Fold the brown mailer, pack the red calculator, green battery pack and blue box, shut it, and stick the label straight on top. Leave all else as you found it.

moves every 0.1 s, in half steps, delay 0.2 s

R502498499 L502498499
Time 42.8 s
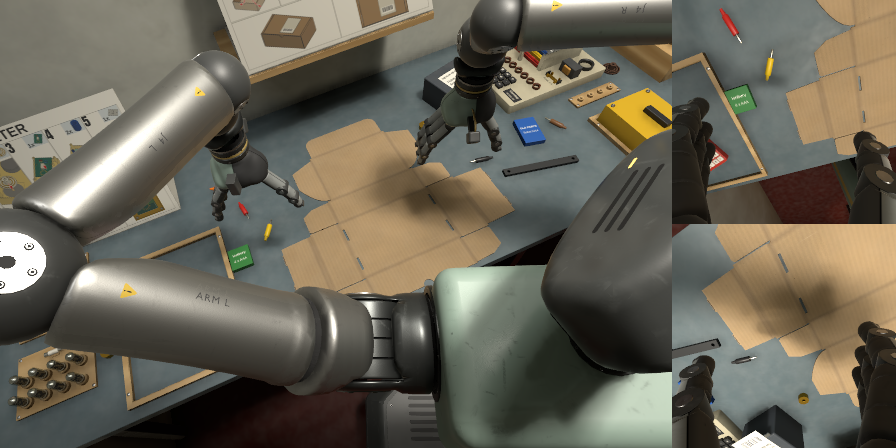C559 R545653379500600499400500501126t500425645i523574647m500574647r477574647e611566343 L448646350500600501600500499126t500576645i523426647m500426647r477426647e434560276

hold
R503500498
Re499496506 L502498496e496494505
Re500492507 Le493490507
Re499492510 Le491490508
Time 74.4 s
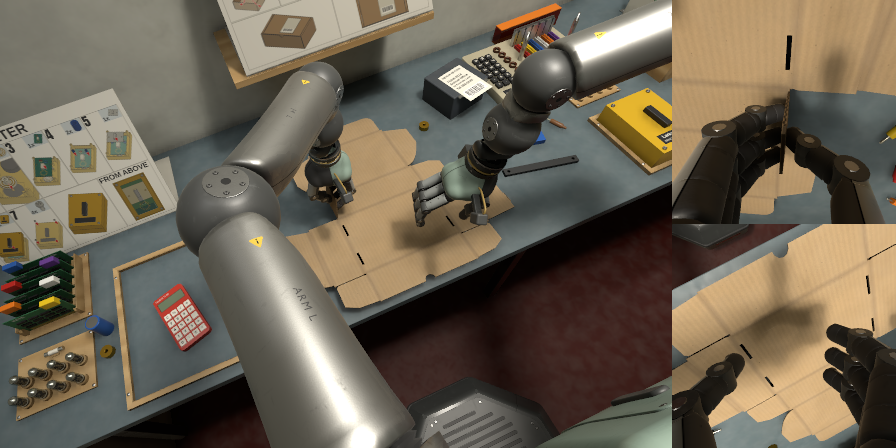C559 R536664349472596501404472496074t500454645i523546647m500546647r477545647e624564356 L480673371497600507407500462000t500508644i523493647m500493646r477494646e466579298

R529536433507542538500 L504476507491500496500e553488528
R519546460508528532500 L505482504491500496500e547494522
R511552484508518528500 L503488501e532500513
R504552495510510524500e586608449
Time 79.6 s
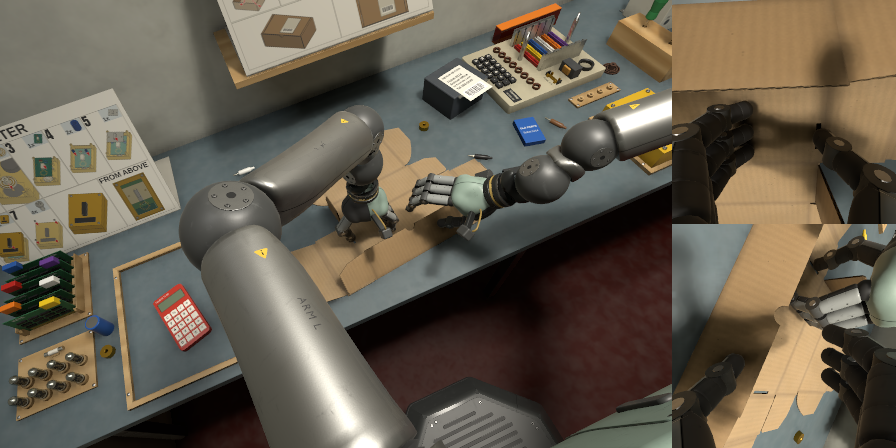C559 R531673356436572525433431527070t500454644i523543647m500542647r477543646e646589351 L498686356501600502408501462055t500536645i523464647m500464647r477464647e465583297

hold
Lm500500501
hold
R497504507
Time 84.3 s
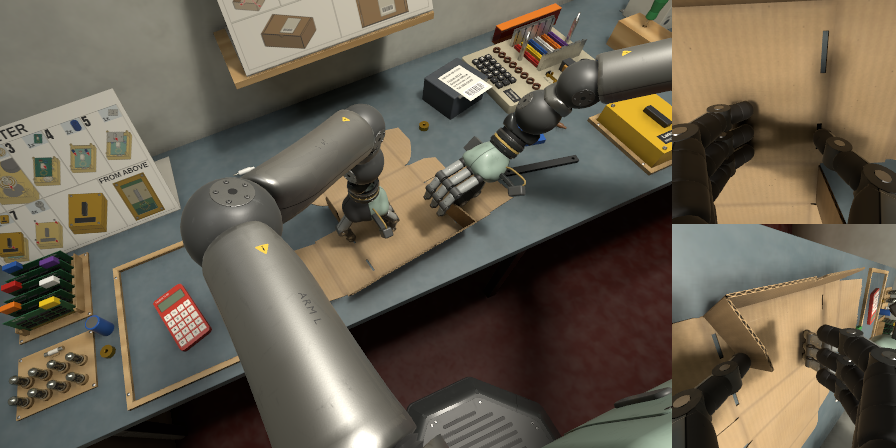C559 R540673360436569467439428468061t500460645i523538647m500538647r477538646e644581353 L498686356500600501408500462054t500536645i523464646m500464646r477465646e466582297

R484510456498500504500
R491512456 Lt500500501
R496508474498500504500e500510500 Lt500499500
Re496500500
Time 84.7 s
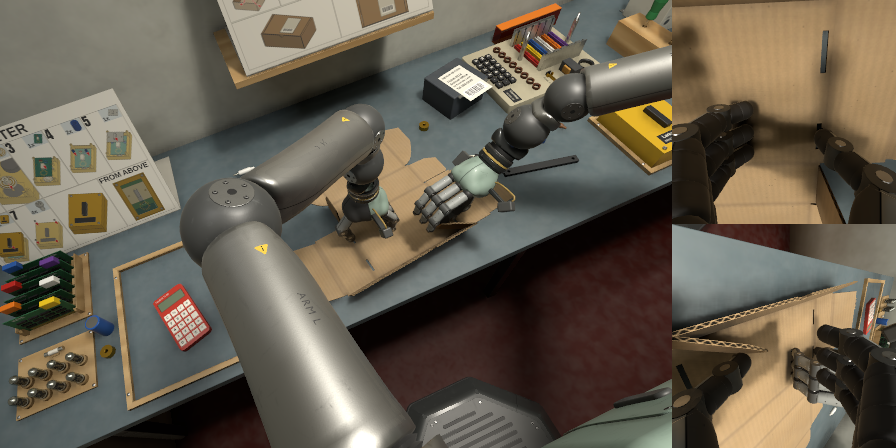C559 R533674350436568464440427467060t500460645i523538647m500538647r477538646e642583353 L498686356500600501408501462056t500538645i523464646m500464646r477464646e465582297

Li500500501m500499501r500499501
hold
R501502497
R501500502502500499500t500499500
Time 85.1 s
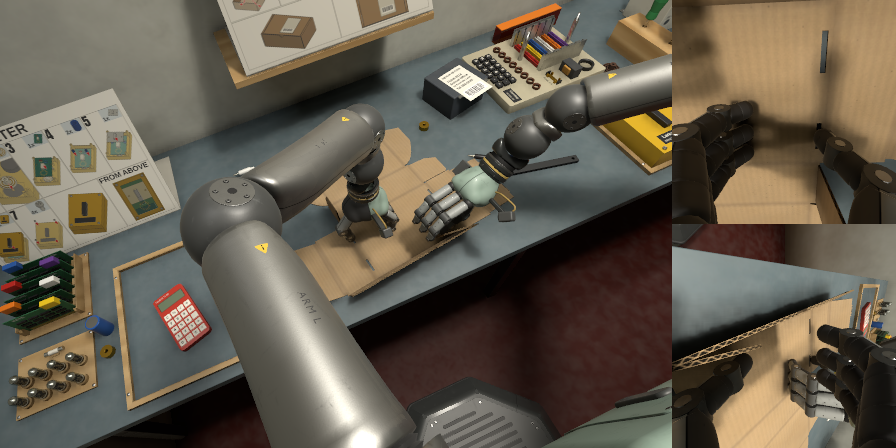C559 R533675347435567464442426468059t500461645i523538647m500538647r477538646e642584353 L498686356500600501408500462055t500537645i523464646m500464646r477464646e466582297

R501494516502500496500
R503488531503500493500
R509488537
R513490536t500499500
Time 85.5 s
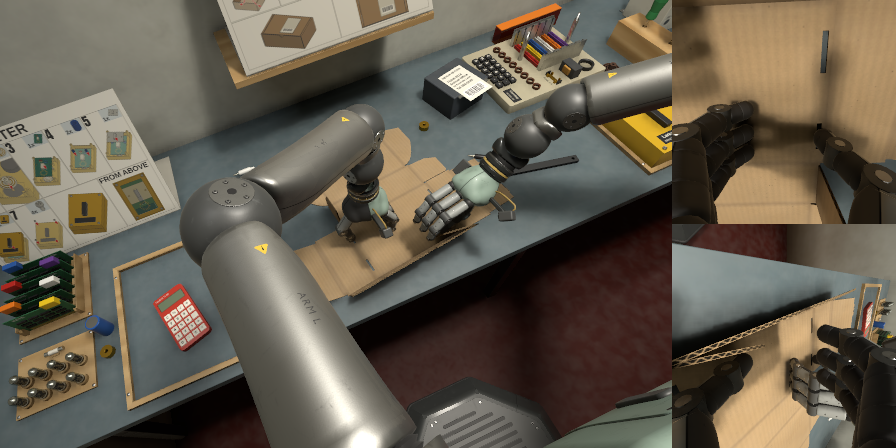C559 R533675347435567464441426467059t500461645i523538647m500538647r477538646e642583353 L498686356500600501408501462055t500537645i523464647m500464647r477465647e466582297

R520492532 Li500500501
R528494530
R532496525
R536498520 Lm500499501r500498501
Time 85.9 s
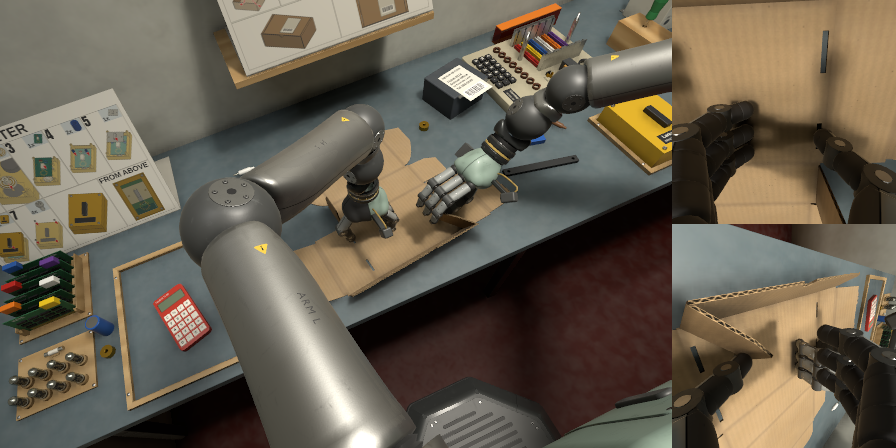C559 R536673356437569465439428466059t500461645i523538647m500538647r477538646e642581353 L498686356500600501408501462055t500537645i523464647m500464647r477465647e466582297

R538500512502500496500
R539502506503500493500
R524502501
R507500500501500497500
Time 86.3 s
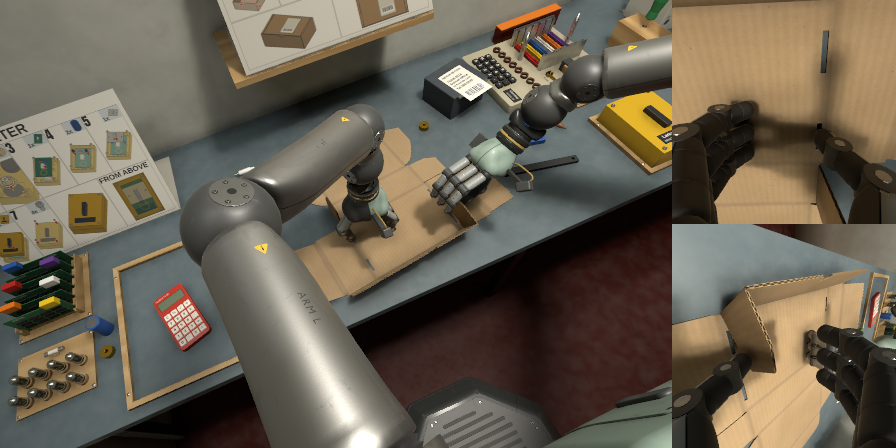C559 R543672361437570465439428466060t500461645i523538647m500538647r477538646e647579352 L498686356500600501408501462055t500537645i523464647m500465647r477465647e466582297

R499498498502500499500
hold
hold
hold
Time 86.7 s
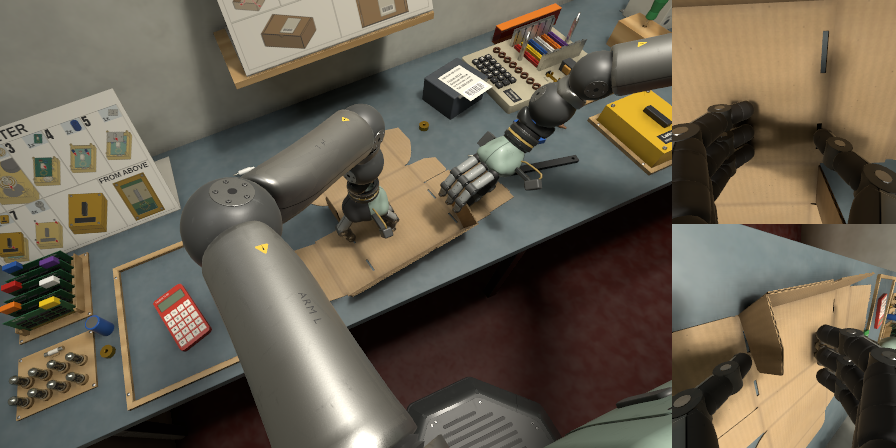C559 R548673361439572466437430465060t500461645i523538647m500538647r477538646e649578352 L498686356500600501408501462055t500537645i523464647m500465647r477465647e466582297

hold
hold
R498500497
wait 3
R528486515508500483500e497466502
R556476536516500469500e495438503 Lr500497501
R550480561519500467500e474440507
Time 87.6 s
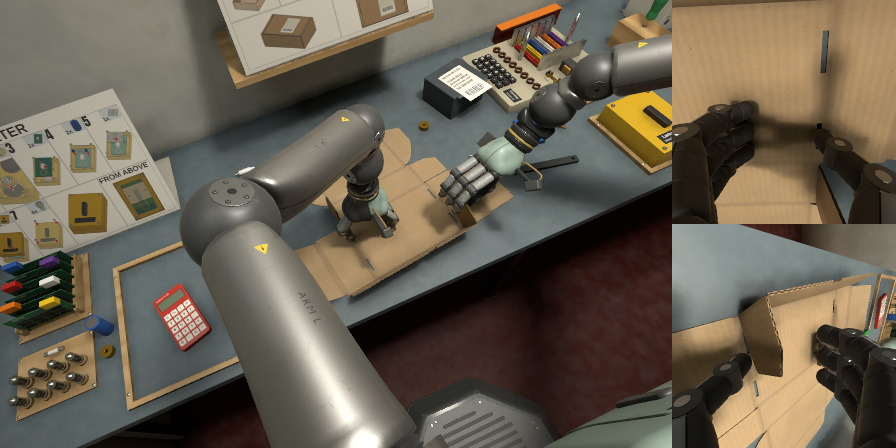C559 R548673361439572466437430465060t500461645i523538647m500538647r477538646e649578352 L498686356500600501408501462055t500537645i523464647m500465647r477465647e466582297

R533494576518500468500e454466513
R526498587518500468500e436482514
R522500581514500470500
R512498549510500482500
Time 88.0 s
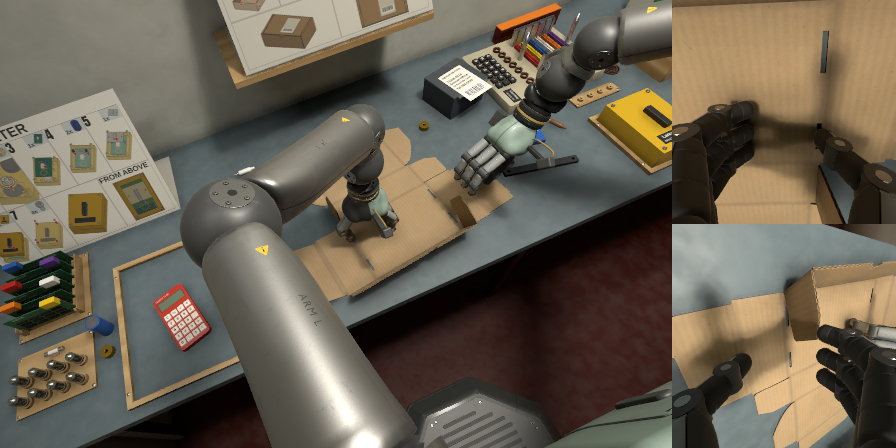C559 R558670374457587477424451458060t500461645i523538647m500538647r477538646e644567353 L498686356500600501408501462055t500537645i523464647m500464647r477465647e465583297

hold
hold
hold
R500500500r500501500
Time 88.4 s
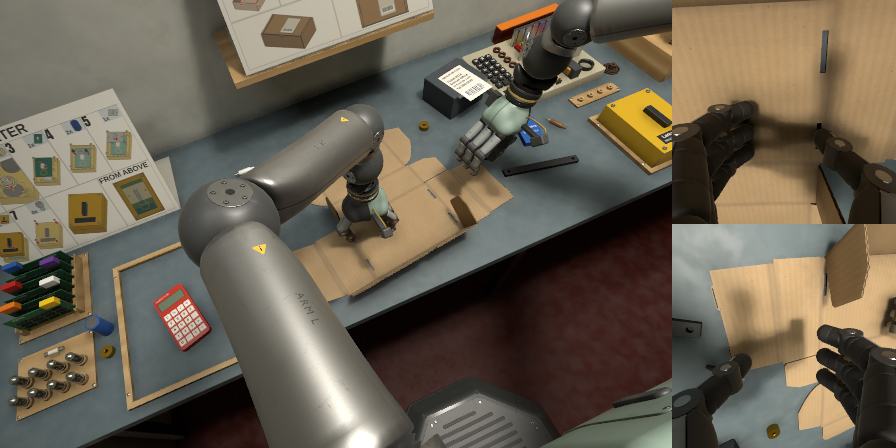C559 R561670385470594483418465454060t500461645i523538647m500538647r477538646e636565354 L498686356501600501408501462055t500537645i523464647m500464647r477465647e465582297

Rt500494502i500509501m500505501r500509501
Rt500486503i500527500m500517502r500527501
Rt500471502i500553490m500528502r500544496
Rt500471499i500548487m500529499r500548487
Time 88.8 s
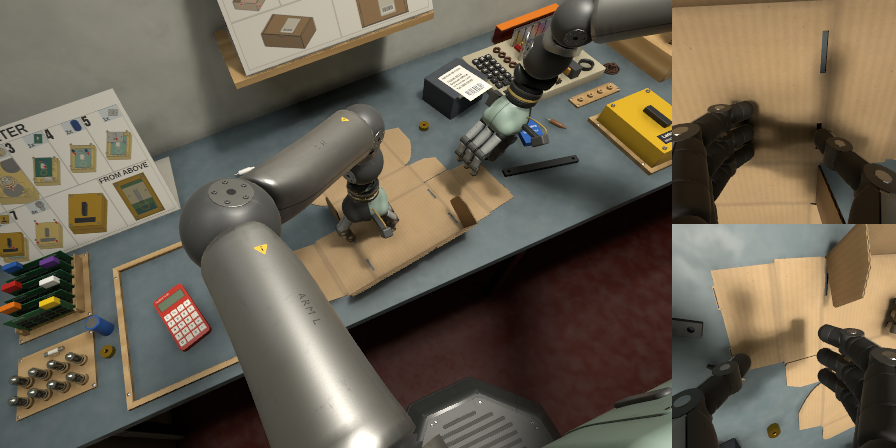C559 R562670385470594483418465454064t500458646i523542648m500540647r477542647e636565354 L498686356500600501408501462055t500537645i523464647m500464647r477465647e465582297

Rt500475497i500534486m500522497r500536485 Li500499500m500499500
Rt500486497i500519488r500520488 Li500500499
Ri500512492r500513490 Li500500499
Rr500508494 Li500500501
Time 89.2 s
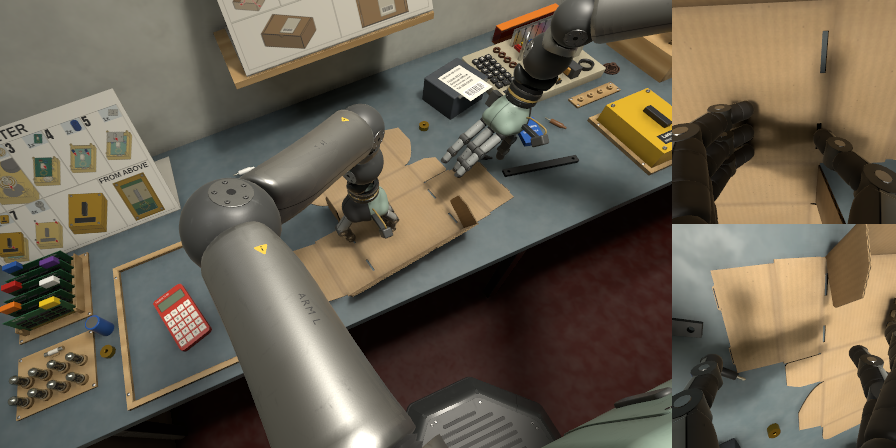C559 R562670385470594483418465454124t500429646i523593636m500571647r477592637e636565354 L498686356500600501408501462055t500537645i523464647m500464647r477464647e465582297

Rt500501499m500498500 Li500500501r500497501
R500500500501500497500t500505500m500494500 L496518490t500501500
R502502499t500508500m500491500 L496522490m500499501
R502504499t500510500m500490500
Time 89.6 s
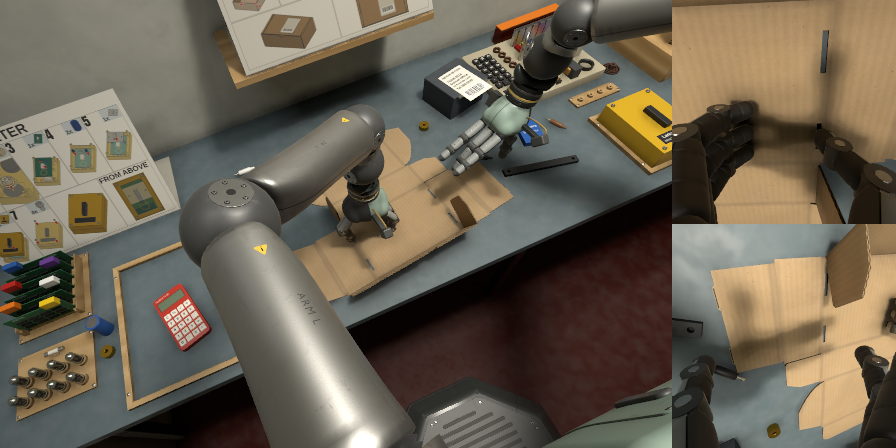C559 R562670385470594483418466454126t500426645i523601630m500573647r477603629e636565354 L498686356500600501408501462055t500537645i523464646m500464646r477464646e465582297

R503504501501500497500t500511500m500490500
R504504502t500509500m500489500
R501502502502500499500t500507500m500489500 Li500500501
R503504501503500498500t500506499m500488500
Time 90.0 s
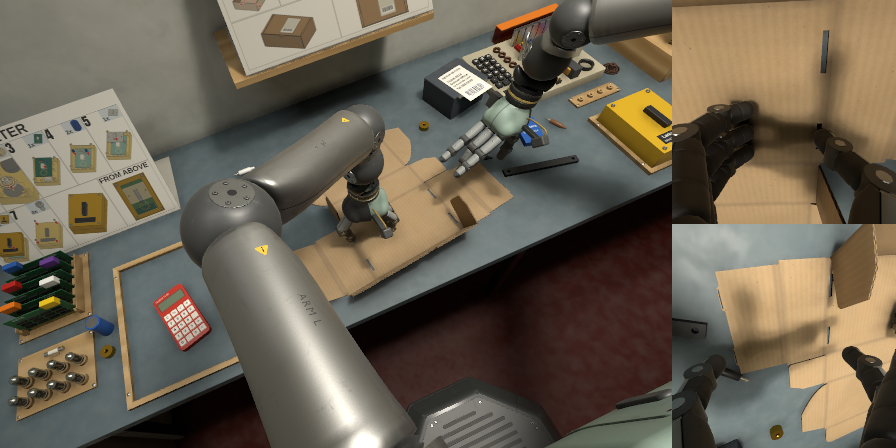C559 R562671385472595484417467454106t500437646i523601631m500560647r477603629e635565355 L498686356500600501408501462055t500537645i523465646m500464646r477465646e465582297

Rt500506499m500489499e496508500
R502502499501500497500t500507499m500488495
R503504501t500508500m500488491e501514502
R501502502501500497500t500508500m500489487
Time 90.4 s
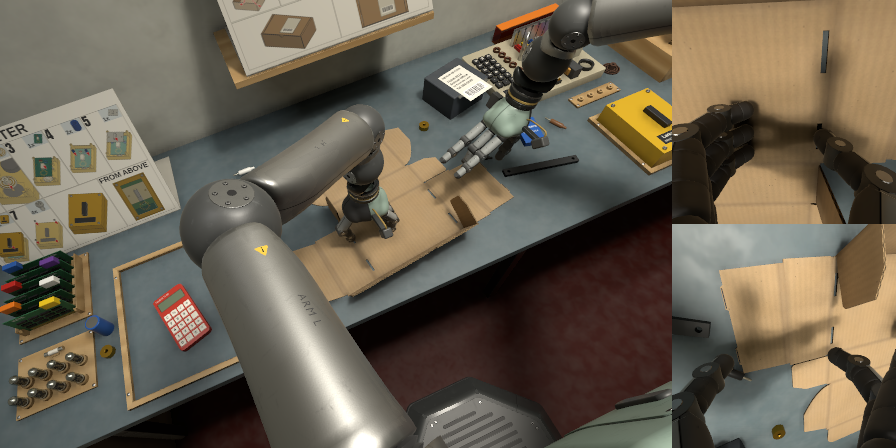C559 R563672386473595485417469454087t500443645i523601631m500548647r477603629e635566355 L498686356500600501408501462055t500537645i523465646m500464646r477465646e465582297

R503504501t500509498m500490488
R500502500501500497500t500509495m500490492
R502504499t500510491m500496496
R503502501502500499500t500509489m500497499
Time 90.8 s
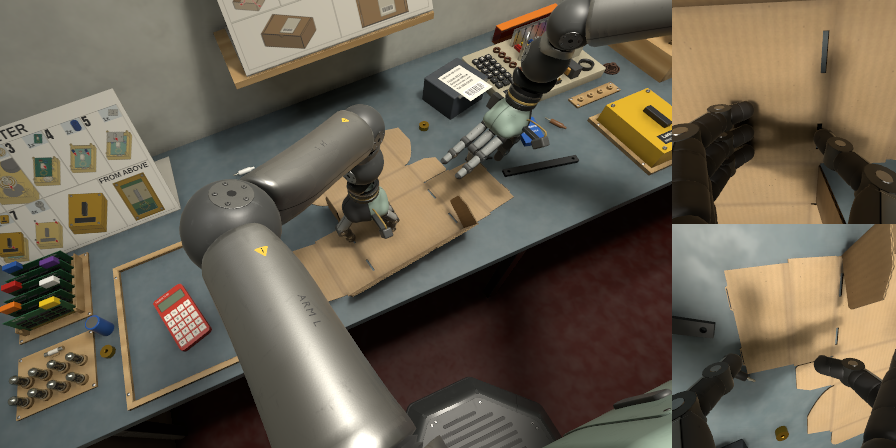C559 R564673386474596486416471454061t500453644i523601631m500532633r477603629e635567355 L498686356500600501408501462055t500537645i523465646m500465646r477465646e465583297

R503504501503500498500t500510488m500497500
R503504501502500496500t500510491 Lm500499502
R503502501t500507496m500499500
R503502501t500501503i500500499m500492497r500499501 Lt500500501
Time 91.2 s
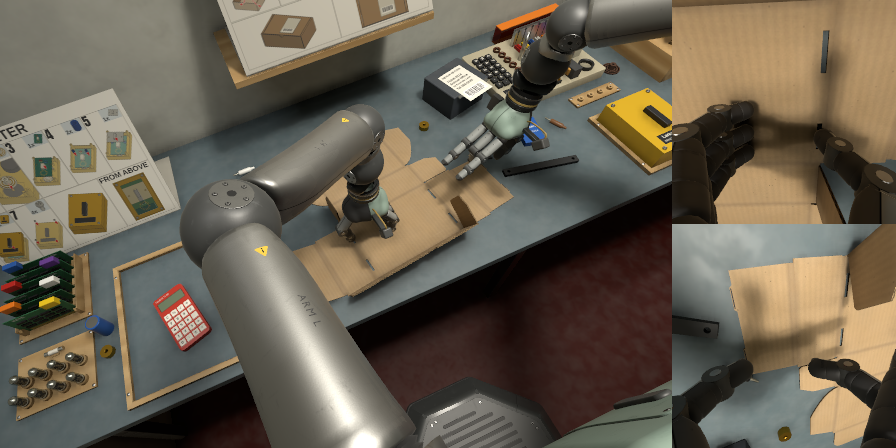C559 R565674386476596487416473453044t500466632i523601631m500527631r477603629e635567355 L498686356500600501408501462055t500537645i523465646m500465646r477465646e465583297

R503504501501500497500t500495503i500502498m500499500r500500499
R503504501t500498499i500502498m500501500
R501504502501500497500t500502497r500501499 Lr500496501
R503504501r500502498 Lt500501500i500499501
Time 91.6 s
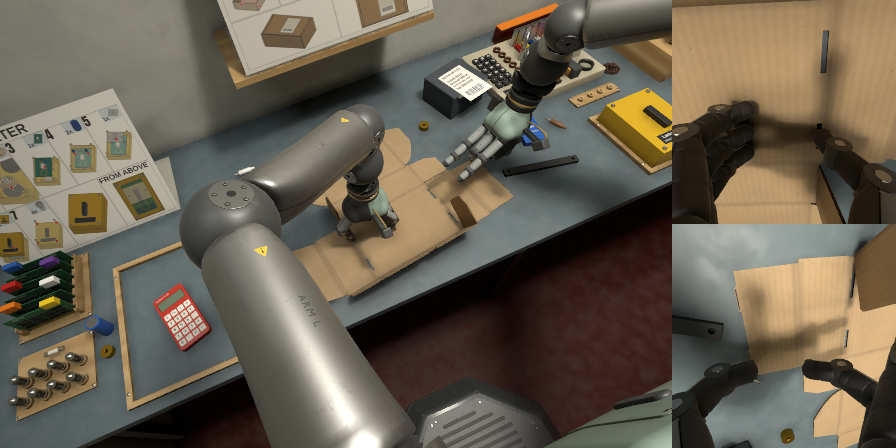C559 R565674387478597487416474453038t500467632i523599632m500523630r477601630e634567355 L498686356500600501408501462055t500537645i523465647m500465647r477465647e465583297

R502502499502500499500
R502502499503500498500t500503500m500499500
R501502502i500504496m500500501r500504496
R501502502501500497500r500504496
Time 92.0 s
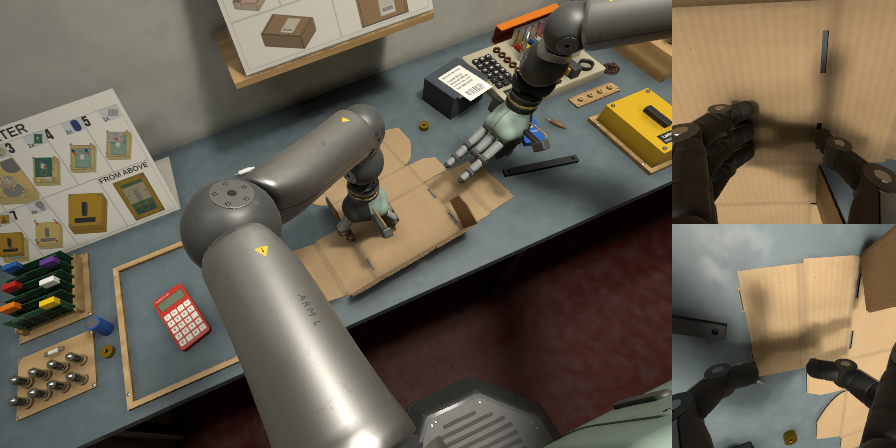C559 R566675387479597488415475453039t500470629i523600632m500526630r477600632e634568355 L498686356500600501408501462055t500537645i523465647m500464647r477465647e465583297

R503504501501500497500
R503504501501500497500t500501500 Lm500498501
R503504501501500497500
hold
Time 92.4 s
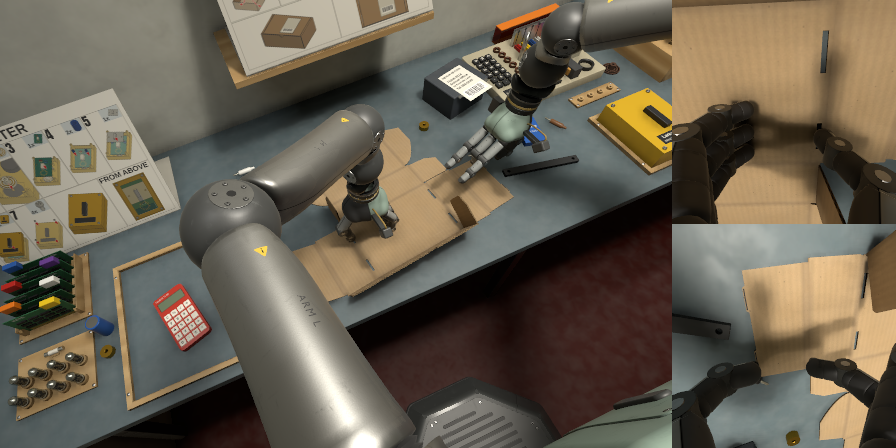C559 R567676387480597489415478453037t500472629i523600631m500526631r477600632e633568355 L498686356500600501408501462055t500537645i523465647m500465647r477465647e465583297

R502502499502500499500
R503504501503500498500
R503504501
R502502499501500497500
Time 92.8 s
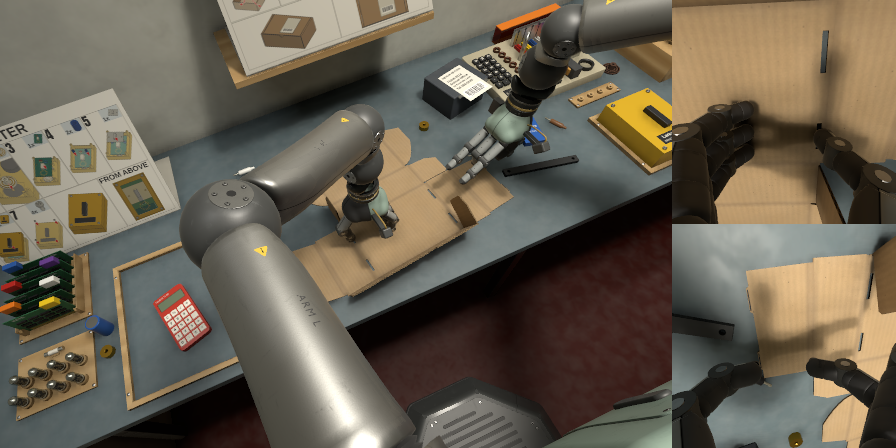C559 R568677388481598490415479452036t500472629i523600631m500526631r477600632e633568355 L498686356500600501408501462055t500537645i523465647m500464647r477465647e465583297

R503506501
R502526503
R504546502
R503550501e490542504
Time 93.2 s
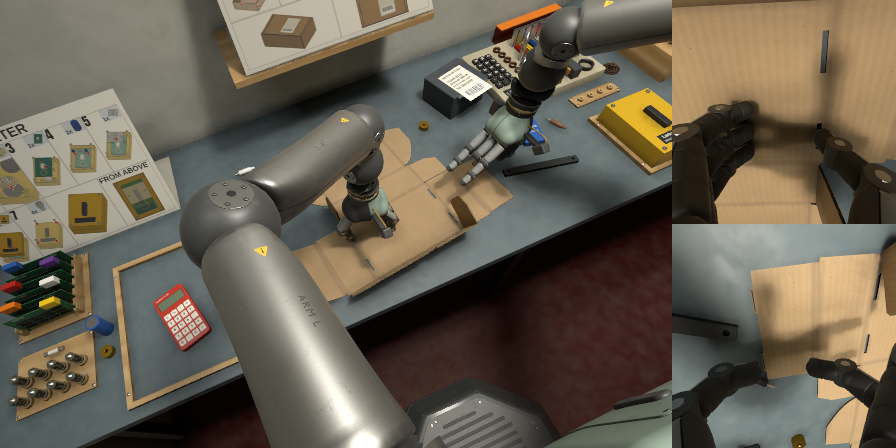C559 R568679388483598491414481452036t500472629i523600631m500526631r477600632e633568355 L498686356500600501408501462055t500537645i523464647m500464647r477465647e465583297

R503542501e494542501
R502534499
R499526498 Lt500502500
R489514493 Lt500502499m500498500
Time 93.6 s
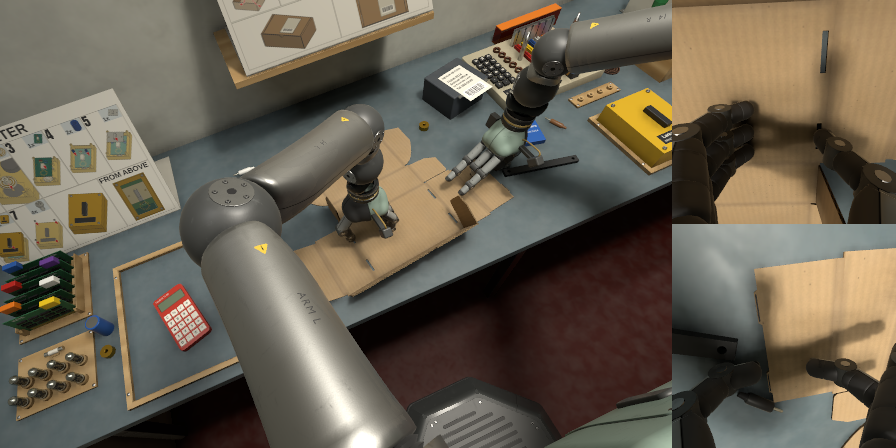C559 R569689389483598490414481452036t500472629i523600631m500526631r477600632e631576356 L498686356500600501408501462055t500537645i523464647m500464647r477464647e466582297

R480502491
R478502488
R481500488 Lt500499500
R482500490500500500500 Lm500499501
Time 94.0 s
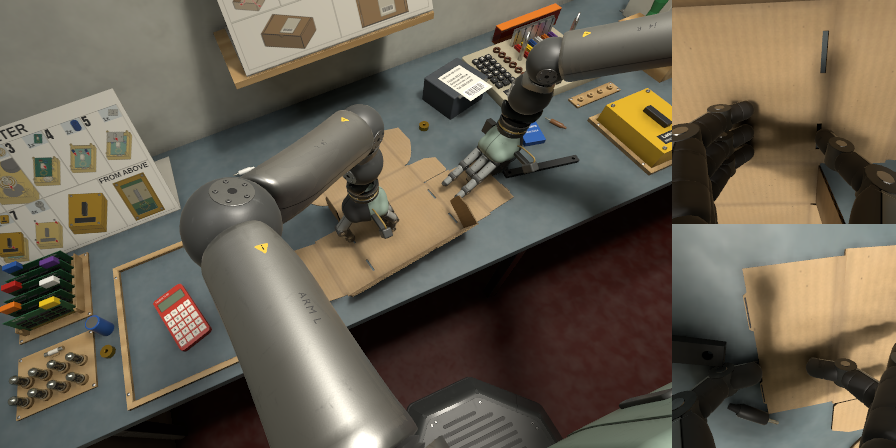C559 R567691387483598491414481452037t500472628i523600631m500526631r477600632e629578356 L498686356501600501408501462056t500538644i523464647m500464646r477464646e466582297

Li500499501
Rt500505500
Rt500507500 Lm500498501
Lr500495501
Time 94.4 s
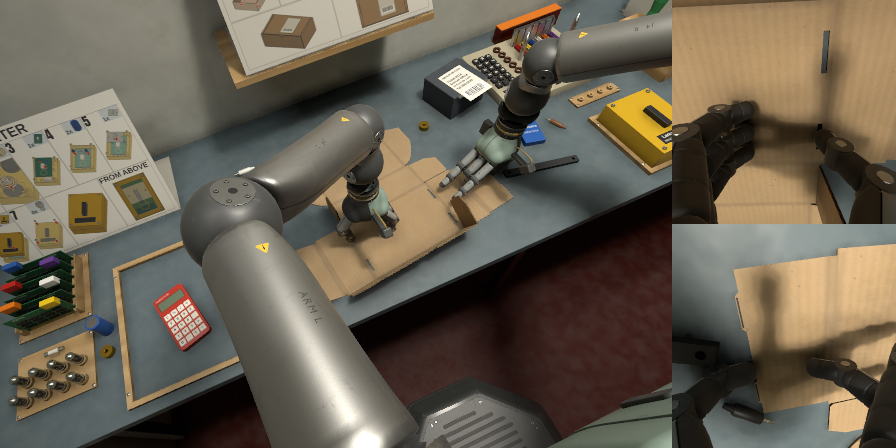C559 R566691387484598492414482453041t500468629i523600631m500526631r477600632e628578356 L498686356501600501408501462055t500538645i523465646m500465646r477465646e466582297

Rt500509500 Li500498501
Rt500509499
R489504493t500510499
Rt500510498
R491500494496498505500t500511498
R494498494495498508500t500511498
R495494496490500518500t500511497
R495490496483500529500
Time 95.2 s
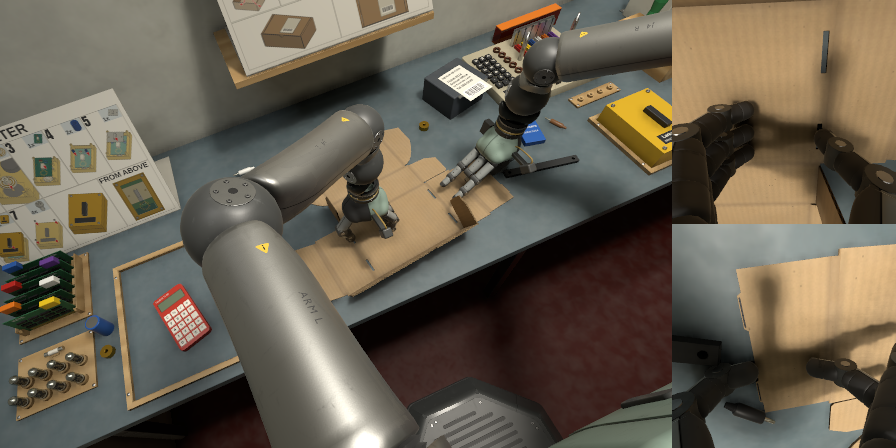C559 R567691387484598491414482453039t500470630i523600631m500526631r477600632e629578356 L498686356501600501408501462055t500537645i523465646m500465646r477465646e466582297

R495486496481500533500t500510496
R494486494482498535500t500510496
R492484495482498535500
R492484495482498535500
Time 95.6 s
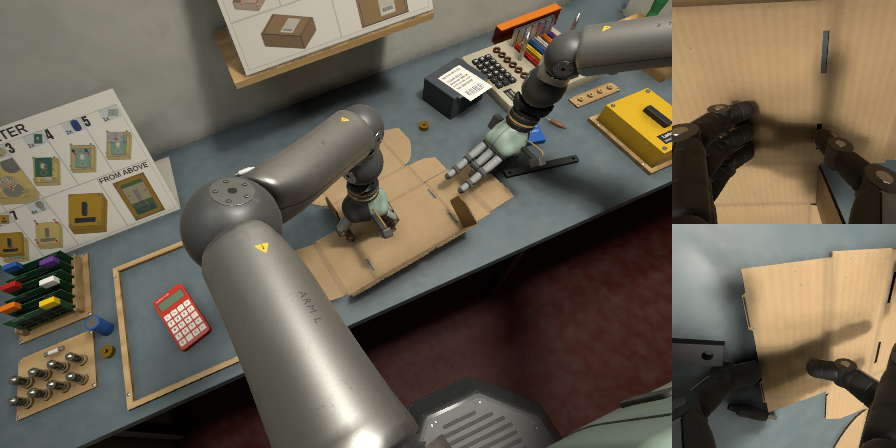C559 R568689388468593482418463456036t500472630i523600631m500526631r477600632e637580355 L498686356500600501408501462055t500537645i523465646m500464646r477465646e465582297

R491482494482500532500
R489482493486500527500t500506499 Lr500495502
R485480491490498518500t500504500
R481478488494498509500t500502501
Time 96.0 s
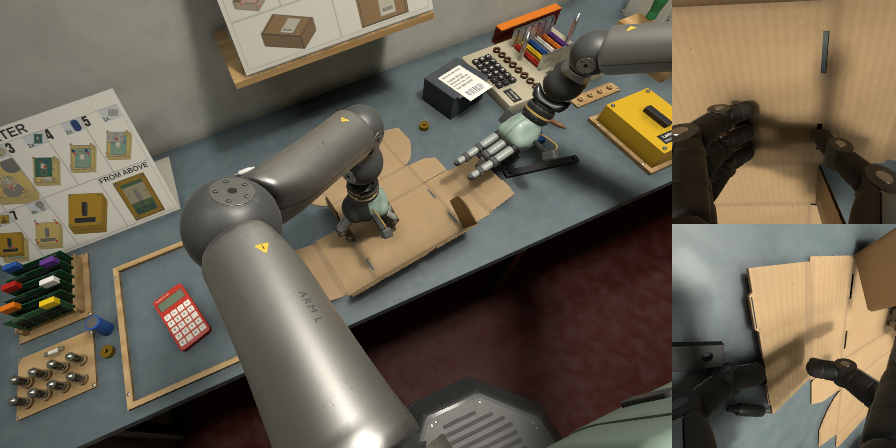C559 R568685388447580471430440462032t500476627i523600631m500526631r477600632e643585353 L498686356501600501408501462055t500537645i523465646m500464646r477465646e465582297

R477476486t500500502 Lm500498502
R474478485502500499500t500499503
R473480484t500497504 Li500498502
R473480484502500496500t500496504
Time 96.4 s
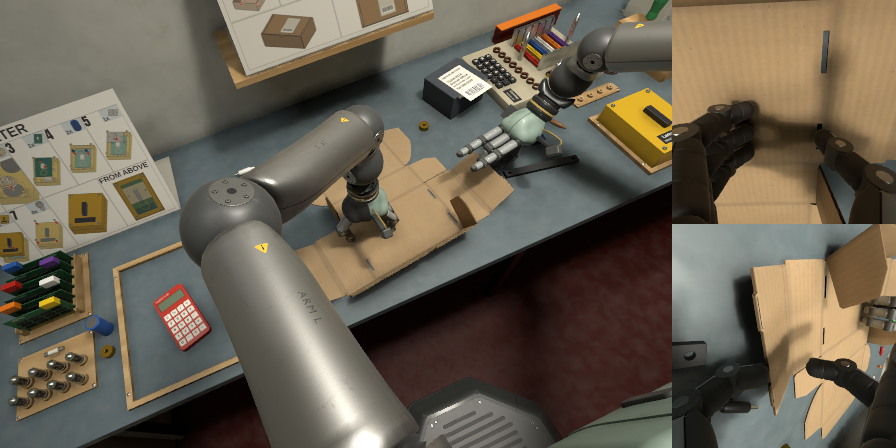C559 R566680387441574467435433465030t500479626i523600631m500526631r477600632e645585352 L498686356501600501408501462055t500537645i523465646m500465646r477465647e465582297

R467482481503498493500t500495505 Lm500498501
R463484478504498491500t500494505 Lr500495501
R479488489505500490500t500493505 Li500497501
R504492502506500487500t500493505
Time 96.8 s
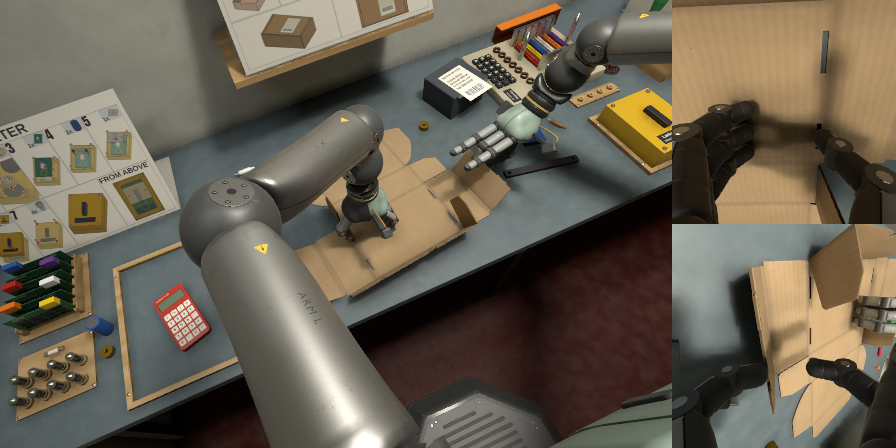C559 R562675385444577469433436463031t500477626i523600631m500526631r477600632e645582352 L498686356501600501408501462055t500537645i523465647m500464647r477464647e465582297

R522490512508500486500t500493504e494472506
R523488521510500482500
R494498546513500475500t500500499 Li500498500
R456512565515500472500t500502498 Lm500499500r500496500
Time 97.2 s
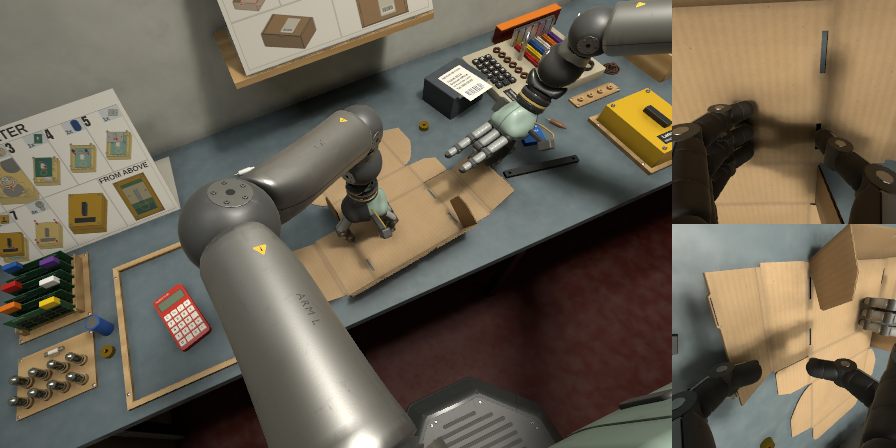C559 R562673385452584473427445460037t500471631i523600631m500526631r477600632e644577353 L497686356501600501408501462056t500537645i523464647m500464647r477464647e465582297

R435520569517500471500
R434526560517500471500
R443534526512500478500t500501499
R454544494509500485500 Lr500496501
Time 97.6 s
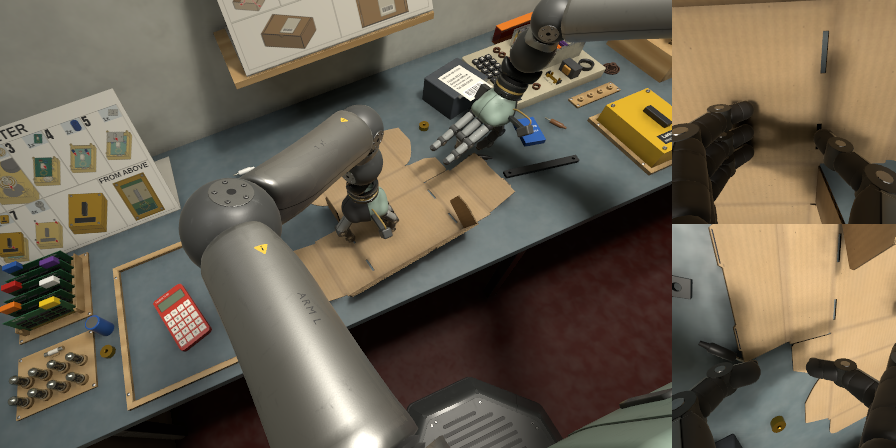C559 R556676398469594483418465455037t500471630i523600631m500526631r477600632e623575356 L498686356501600501408501462055t500537644i523464646m500464646r477464646e465582297

R462550481508500490500
R465548482506500494500 Lt500501501i500499501
R478540488504500495500
R491530494
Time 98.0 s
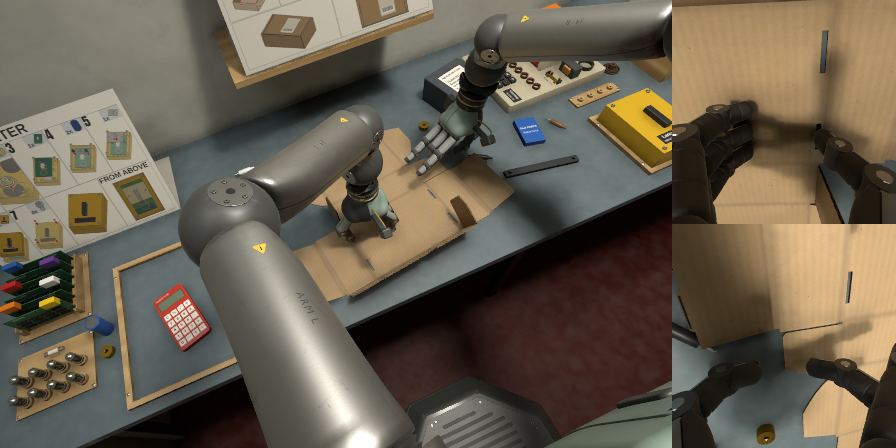C559 R546685399481598489415479453036t500472629i523600631m500526631r477600632e604580354 L497686356500600501408501462055t500537644i523464646m500464646r477464646e466582297

R492516495 Lr500497502
R487504491 Lm500500502
R480502487 Li500499502
R480502487
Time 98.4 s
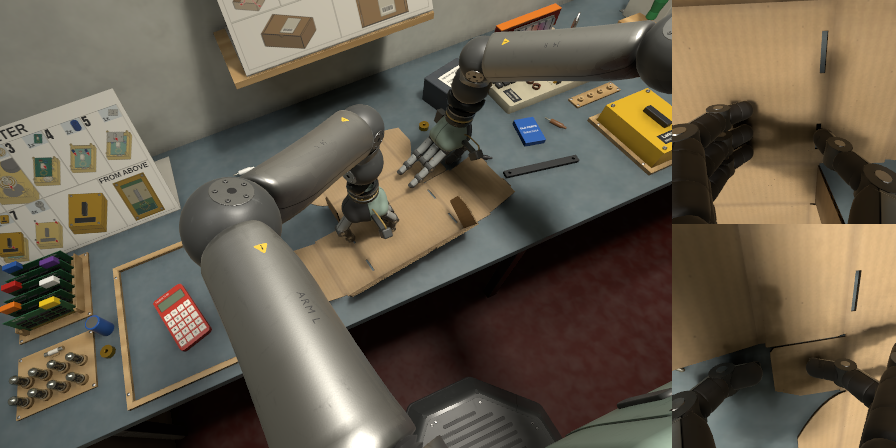C559 R543691398484598491414482452036t500473628i523600631m500526631r477600632e598585352 L498686356500600501408500462055t500537645i523464646m500464646r477464646e466582297

R489498490497500502500
R493494493495500508500t500501501
R497492495490500518500t500503500 Lm500499501r500496501
R500488496484498527500t500504500
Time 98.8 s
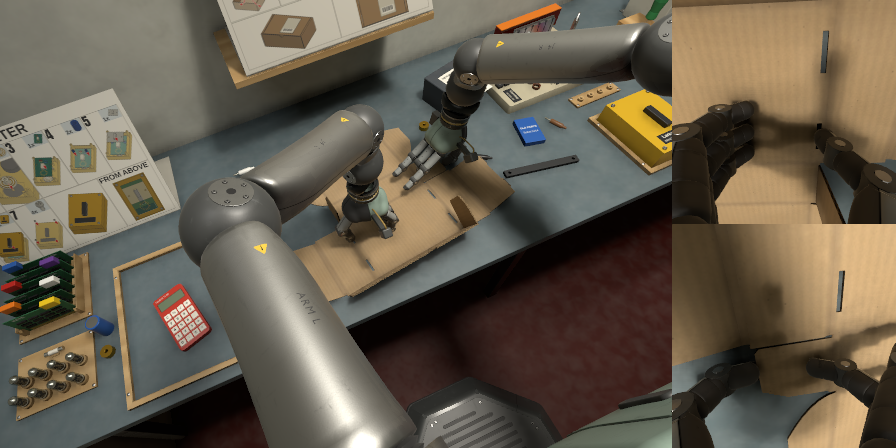C559 R540691396484598491414481453039t500470629i523600631m500526631r477600632e597585352 L498686356501600501408501462055t500538645i523465647m500465647r477465647e466582297

R501486497482498532500t500505499 Li500498501
R502486499481500533500t500506499
R501486497481500533500t500507498
R500486496482500535500 Li500498500m500499500
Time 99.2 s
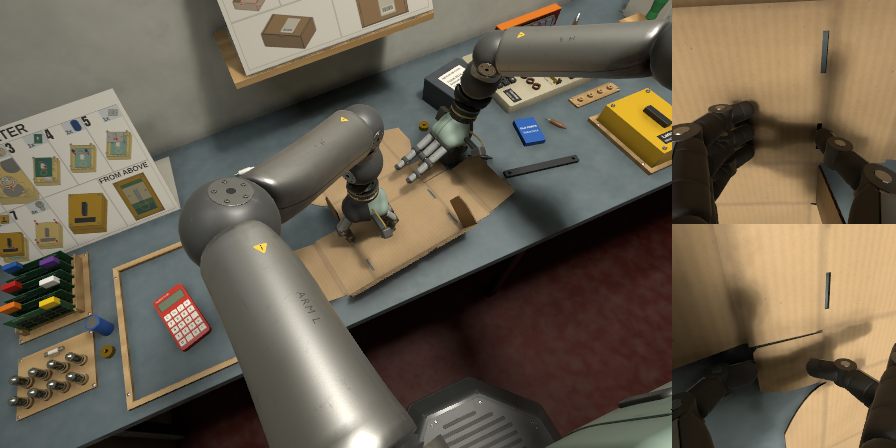C559 R540689396470594483418466455040t500469630i523600631m500526631r477600632e605586354 L498686356501600501408501462055t500538645i523465647m500465647r477465647e465582297

R498484497482498532500t500507498 Lt500499500r500496500
R496482493485498526500
R490478492490500518500e512506500
R484476489495500510500 Lr500496501
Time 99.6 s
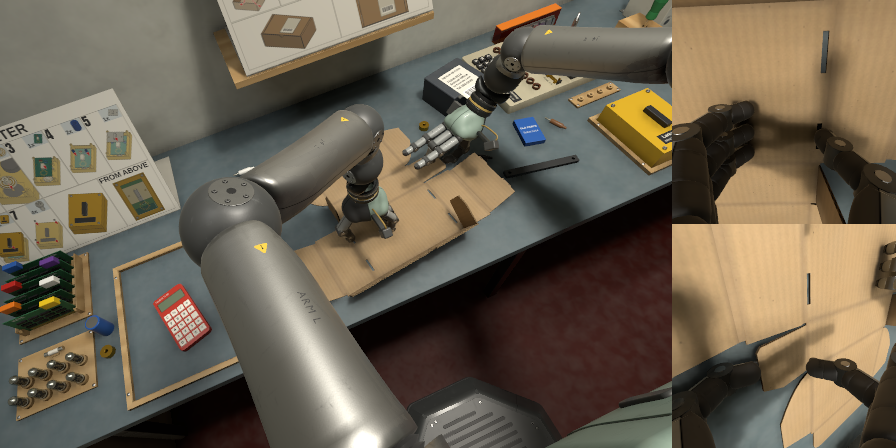C559 R541686397449581472429442461037t500471629i523600631m500526631r477600632e611591354 L498686356501600501408501462055t500538645i523465647m500465647r477465647e465582297

R479472485499498503500 Li500498501m500499501
R472472482502498496500t500502501
R466474479504500491500t500500502 Lt500499499
R468480480505500490500
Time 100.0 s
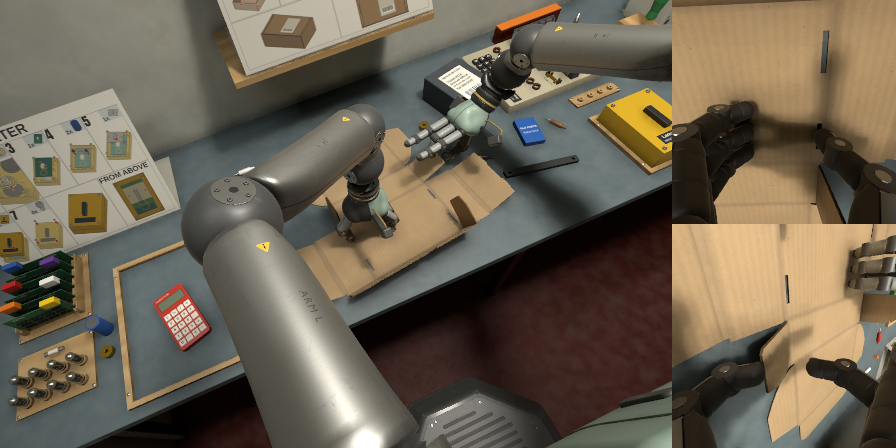C559 R540680396441574468435433464033t500476627i523600631m500526631r477600632e615590354 L498686356500600501408500462055t500538645i523465646m500464646r477464646e466582297

R486490490507500489500t500497503
R508498502507500489500t500496504
R524496511508500486500t500495503
R533494519506500487500t500496502
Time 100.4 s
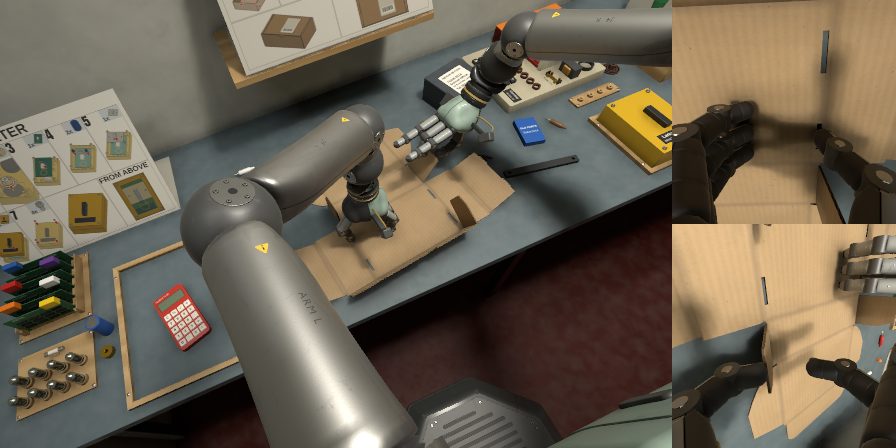C559 R535675394448580472430440461031t500477627i523600631m500526631r477600632e615584355 L498686356500600501408501462055t500537644i523464646m500464646r477464646e466582297

R533494534497500502500t500498500 Lt500501501i500498502
R527496542490500518500t500499499
R515500528492498517500
hold
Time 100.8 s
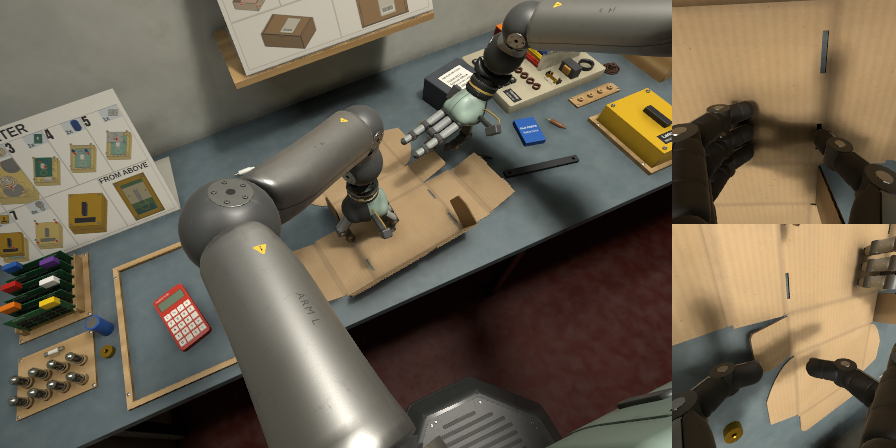C559 R542675399452584473427445460036t500473630i523600631m500526631r477600632e614582355 L498686356501600501408501462055t500537644i523464646m500464646r477464646e465582297

R499498498500500500500 Lr500496502
Lm500499501
hold
Li500498501
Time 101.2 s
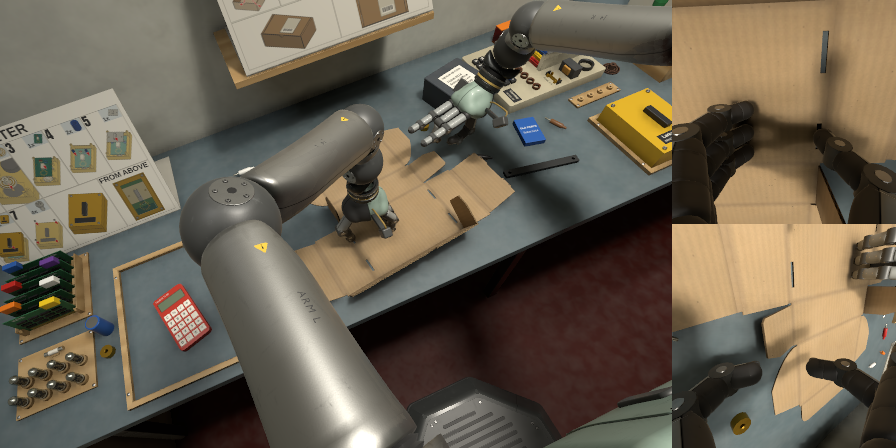C559 R543675402446579470431438462036t500472629i523600631m500526631r477600632e611585355 L498686356501600501408501462055t500537645i523464647m500464646r477464646e466582297

R501500497
Lr500496501
R501500497 Lt500501500
hold
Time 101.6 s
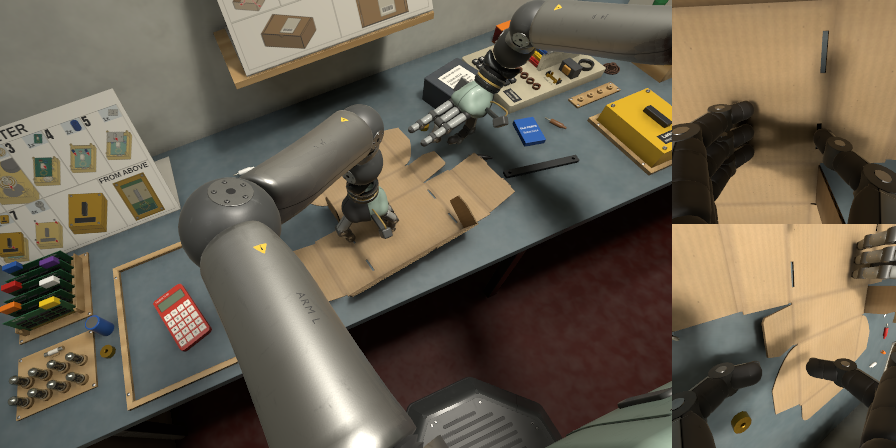C559 R544675402446579470431439462036t500472629i523600631m500526631r477600632e611585355 L498686356501600501408501462055t500537645i523465647m500464647r477464647e465582297

hold
R499500498t500498503i500502498m500502502r500503498
Rt500489510i500496503m500512510r500496503
Rt500473517i500485510m500529516r500485510
Rt500459514i500478513m500536514r500480513
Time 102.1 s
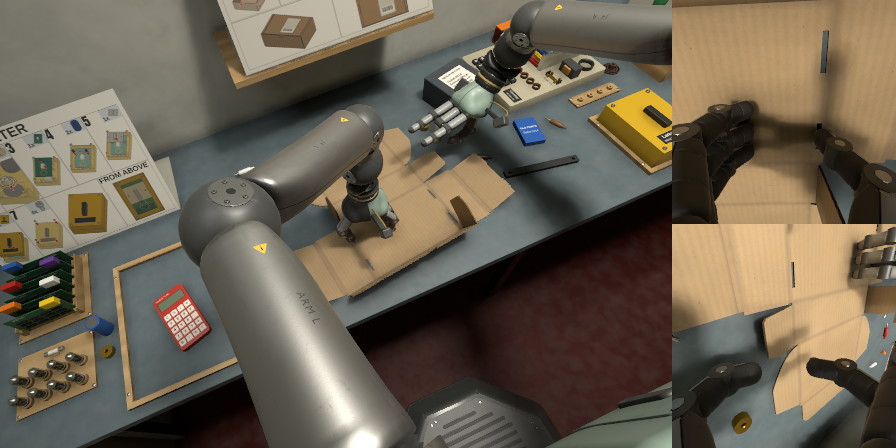C559 R544675402446579470431439462038t500472630i523600632m500527632r477601631e611585355 L498686356501600501408501462055t500537645i523465647m500464647r477464647e465582297

Rt500462508i500482510m500532507r500478512
Rt500475501i500490504
Rt500487498i500498499m500510499
Rm500506499
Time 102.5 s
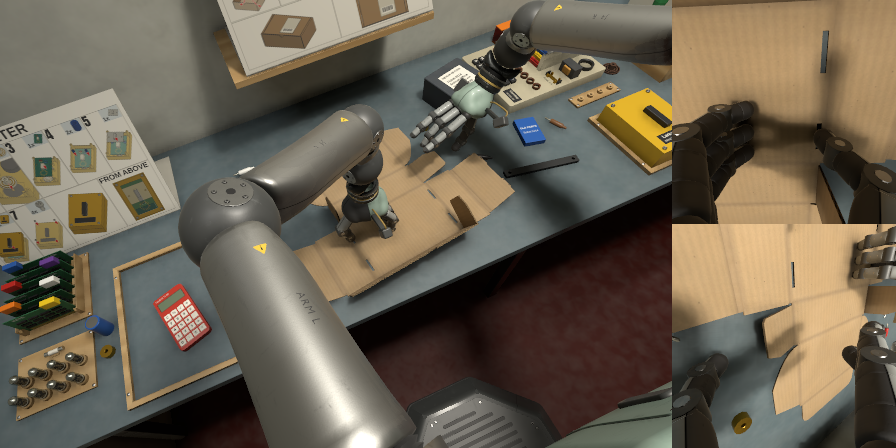C559 R544675402446579470431439462116t500432647i523574648m500566648r477580644e611585355 L498686356501600501408501462055t500537645i523465647m500464647r477464647e465582297

Rt500498499i500503497 Lt500502500
R484500489498500504500t500502499i500498498m500497499r500496500 L496520490
R454500475495500510500t500506500i500494500m500492500r500492501 L496518490
R442502468492500514500t500509500i500490500m500489500r500490500 L497516492t500501500i500498500r500496500
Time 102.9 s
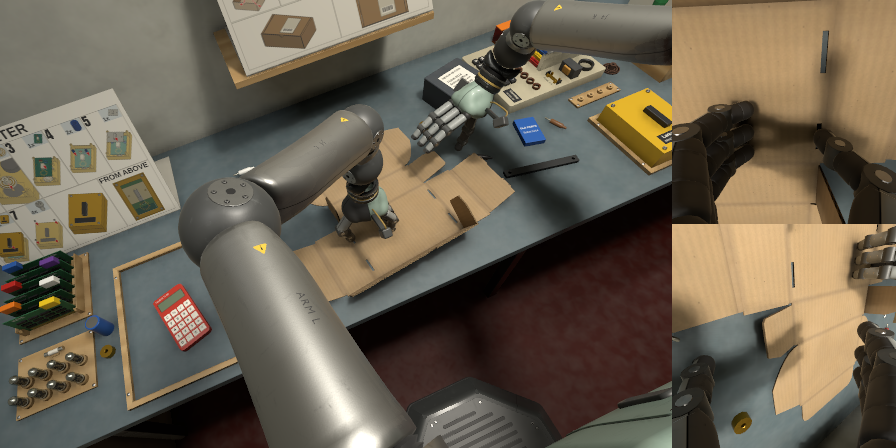C559 R543675402446579470431438462126t500425645i523574647m500574647r477575646e611585355 L498686356501600501408501462055t500537645i523464647m500464647r477464647e465582297

R454506472492500514500t500511500i500490500m500489500r500489500 Lt500499500
R468500480495500510500t500510500i500489500m500489500r500489500
R476488484497500507500t500508500i500490500m500489500r500489500 Lm500500501r500497501
R480476487t500506500i500489500m500489500r500489500
